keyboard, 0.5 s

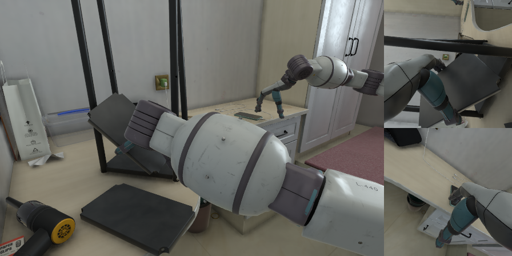R 382 313 1080, 0 100 0, -56 0 83, 119, tips 21 -14 152, 30 130 154, 6 130 155. L -170 242 629, -67 53 52, -41 32 -85, 119, tips 22 23 147, 30 -139 148, 6 -138 150. Camera 1168, 0 34 94, 100 1 0

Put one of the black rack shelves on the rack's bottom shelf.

L> d17 f11 w49 k6 e5 l2 index -1 1 1
